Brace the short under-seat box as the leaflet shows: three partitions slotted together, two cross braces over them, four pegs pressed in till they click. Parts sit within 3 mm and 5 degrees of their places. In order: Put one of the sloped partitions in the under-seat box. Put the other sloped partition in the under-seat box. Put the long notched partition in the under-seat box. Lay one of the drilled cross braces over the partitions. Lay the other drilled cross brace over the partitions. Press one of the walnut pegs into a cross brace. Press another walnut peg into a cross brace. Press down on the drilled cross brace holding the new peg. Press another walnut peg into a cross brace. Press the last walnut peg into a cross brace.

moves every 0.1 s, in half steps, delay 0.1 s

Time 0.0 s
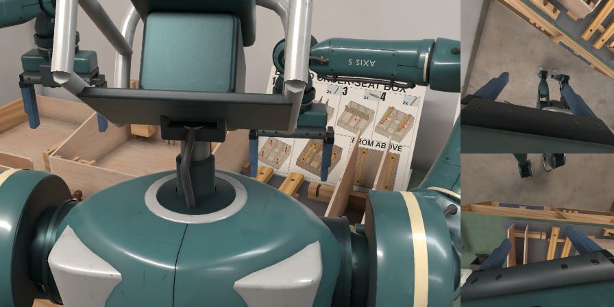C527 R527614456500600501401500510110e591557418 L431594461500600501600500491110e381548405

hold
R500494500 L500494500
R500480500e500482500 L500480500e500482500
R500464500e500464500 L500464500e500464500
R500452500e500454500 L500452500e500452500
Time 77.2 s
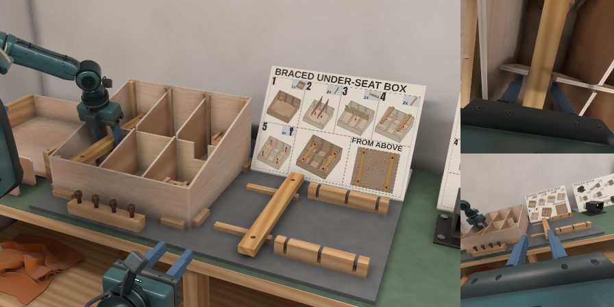C527 R479637433541500591591500459040e435628311 L418660585511597524592499461060e349575546

hold
L500486500
L500464500
L500438500
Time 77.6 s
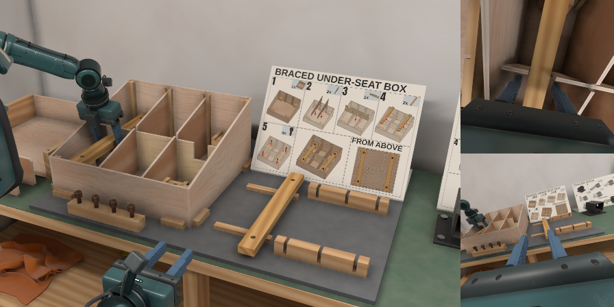C527 R479637433541500591591500459040e435628311 L418658585511597524592499461060e348575546

L500418500
L510408495
L528408484
L551430470
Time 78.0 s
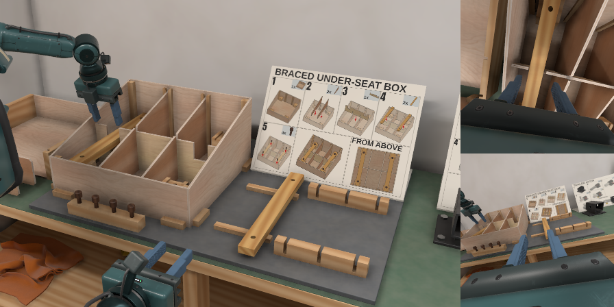C527 R479637433541500591591500459040e435628311 L419640584511597524592499462060e344573544

L574460456
L589484446
L594496442
L592500441
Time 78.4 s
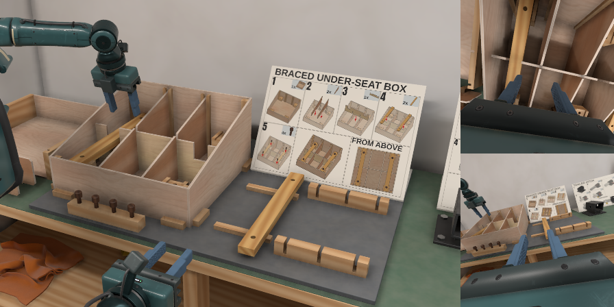C527 R479637433541500591591500459040e435628311 L437632573511597524592499462060e357576550

L592502441
L594502442
L594500442
L594500442
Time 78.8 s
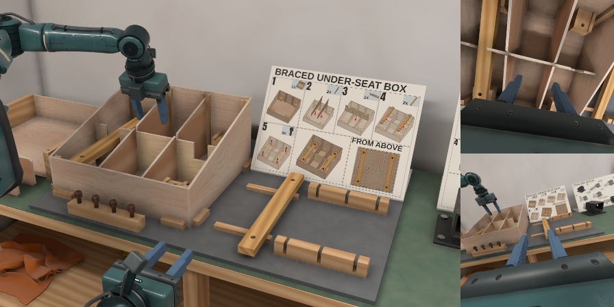C527 R479637433541500591591500459040e435627311 L457633560511597523592499462060e376580554

L594500442500502500500
L592500441e605512493
L592500441e602504487
L594500442
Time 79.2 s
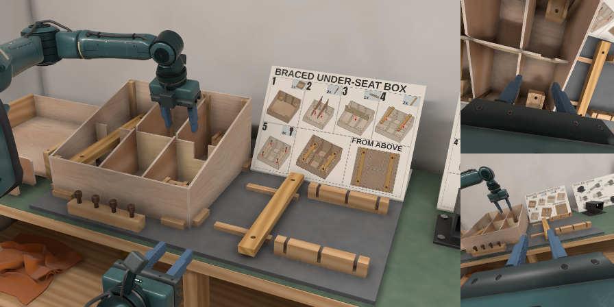C527 R479637433541500591591500459040e435628311 L476633548511597523592499461060e398583553

L594500442
L591500443
L592500441500500500500
L591504443
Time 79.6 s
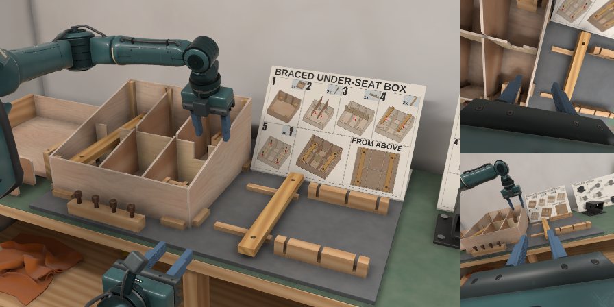C527 R479637433541500591591500459040e435627311 L496633536510597523592500461060e419585545

L589514446
L581532451
L571552461501502498500
L557568471
